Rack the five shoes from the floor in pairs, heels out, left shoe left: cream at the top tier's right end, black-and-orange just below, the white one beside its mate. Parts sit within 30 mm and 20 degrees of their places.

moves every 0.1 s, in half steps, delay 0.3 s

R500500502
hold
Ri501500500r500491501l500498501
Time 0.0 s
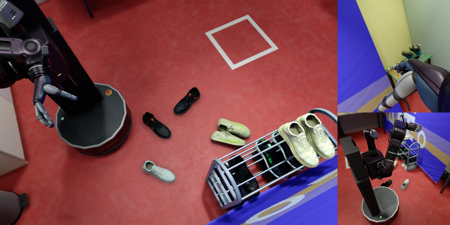C565 R412651321574547452452487414081t513490603i518589604m503590605r489590602l476588586e325627363

Rm501500500r500464495l502480506
Ri502500500m502500500r502446473l505455497
Rr502456456l506448474
Rr502478462l504466460
hold
Rl500499487
Rr500500498l501500498
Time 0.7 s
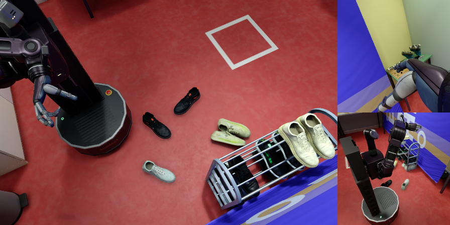C565 R412651321574547452452487413081t513490603i519589604m505590605r491537579l480544584e325627363

R502502502r500501496l500500498
R506510503506498497500r500500498l501500498
R513528507517496492500r500500498e503504492
R521548514529492487500r500500499l500500499e503506488
R528566522543490482500e505508484
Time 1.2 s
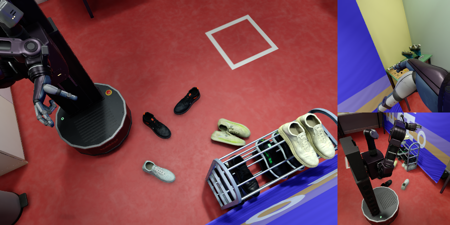C565 R412651321574547452452487414081t513489603i520589604m505590605r491533558l482532552e325627363

R533584533556490477500r500501499e506512475
R536596545572492469500e505514469
R537604559585494464500e507518463
R537606573599500461500e506522459
R538604587613506460500e510528453
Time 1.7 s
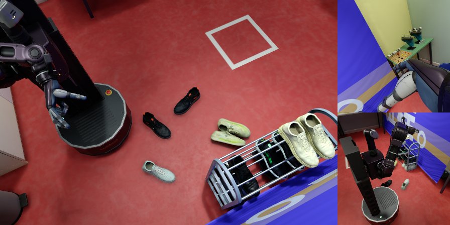C565 R417663326582549469457515411081t513489603i520589604m505590605r492533556l482532550e327628359

R541598601625512461500e517538444
R548588610635514464500e526552431
R558576613636510468500e539574418
R566558605628506468500e548594411
R566542588618504467500e550612413
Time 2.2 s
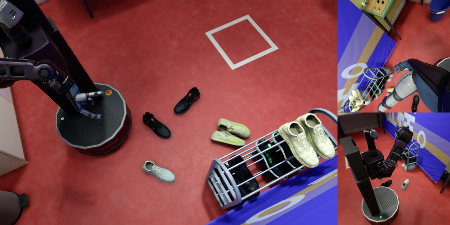C565 R427687344595531501472585456081t513489603i520589604m505590605r492534555l482532550e330634350

R564526567613510466500
R560520543614520468500
R555518513612532472500
R547528486610542476500
R540542458609552482500e523656464
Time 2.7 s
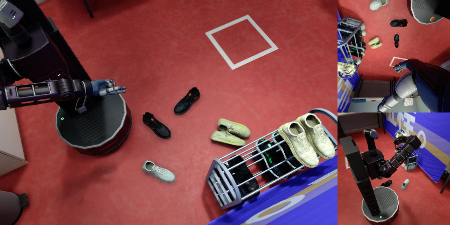C565 R441699367600497509497584554081t513489603i520589604m505590605r492534555l482532550e340655332

R531566437605560489500e518666476
R519596420600564499500e509666489
R509628417593562510500e502656504
R501656422592558518500
R494682430592554522500
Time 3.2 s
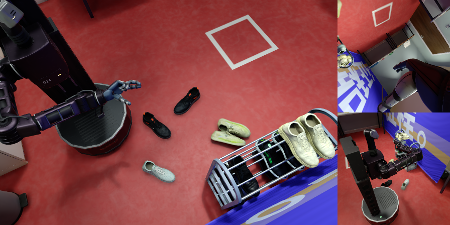C565 R452707361593491465536510593081t513489603i520589604m505590605r492534555l482532550e348689322

R483700441596552523500e485632535
R468712457602552523500e479614538
R457706472602554521500e477596538
R451686486594552516500e477582536
R449658494581548513500e479564532
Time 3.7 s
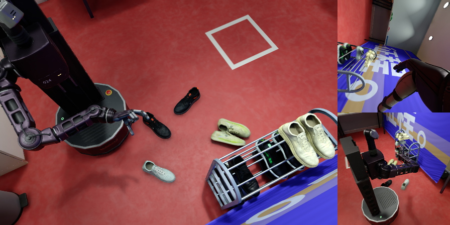C565 R451746342566543438575459552081t513489603i520589604m505590605r492534555l482532550e346724325

R450634502569544510500e478552528
R454608506557538507500e482542526
R459588510545534506500e484534522
R466566507533526505500e487524517
R476546506522518504500e493516511
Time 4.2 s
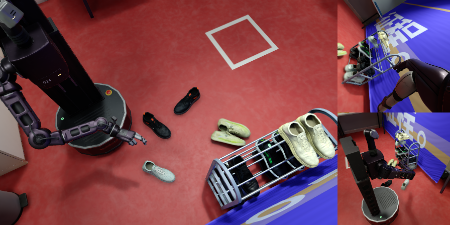C565 R439789339537587467588456484081t513489603i520589604m505590605r492534555l482532550e341743334

R488524503512510503500
hold
hold
hold
hold
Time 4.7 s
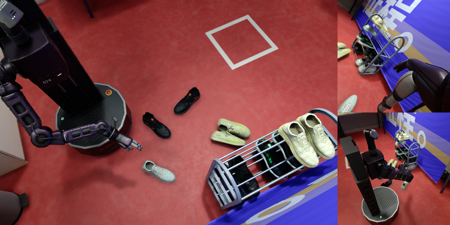C565 R432805341529594485584467456081t513489603i520589604m505590605r492534555l482532550e339748337

hold
R500498502
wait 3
Rt500509501i500488501m500491500
Rt500512501i500485501m500488500
Rt500512501i500487500m500488500
Rt500512500i500489500m500488500
Rt500512500i500490500m500488500
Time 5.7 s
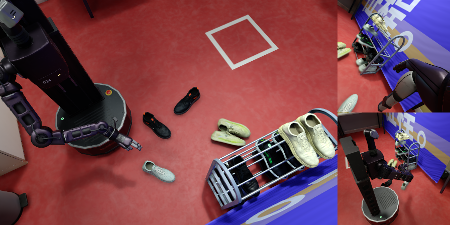C565 R432805341529595485584468456077t513494604i520582606m505585605r492534555l482532550e339748337

Rt500511500i500495500m500489500
Rt500505500i500496500m500495500
Rt500499500i500499500m500499500
Rt500508499i500494499m500496499r500500499l500501499
R502500502t500502500i500499500m500498500r500500501l500501500
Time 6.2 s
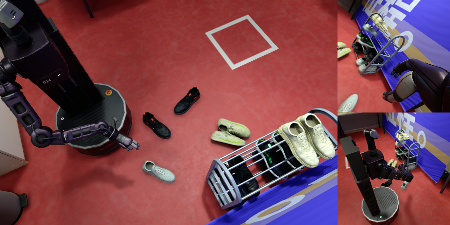C565 R432805341529595485584468456043t513512605i520567605m505567605r492534555l482532550e339748337

R502504502t501513498i500494499m500493498r500500499l500500499
R500512502t500498500i500502500m500501500r500500501l501500500e500514502
R500520502i500502500e498522500
R500526500e498530498
R500532500e500534498
R500540500e500542498
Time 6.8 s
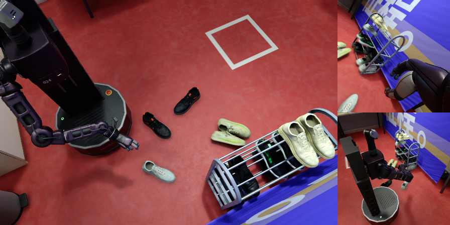C565 R432806341529595485584468456029t513520604i520562605m505562604r492534555l482533549e339749338

R500548502e500548500
R500554500e500552502
R500558502e501554506
R500556502e501554506
R500550502e500550502
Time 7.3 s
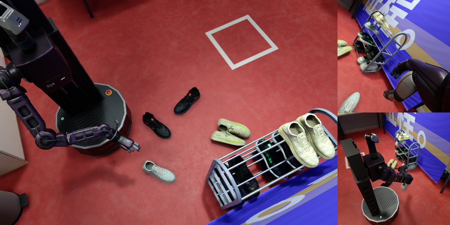C565 R432814341529595485584468456038t513514604i520565605m505565605r492534556l483533550e339758338

R500548500e500548500
R500548500e500548500
R500550500e500550502
R500544502e500546500
R500542502e500544498
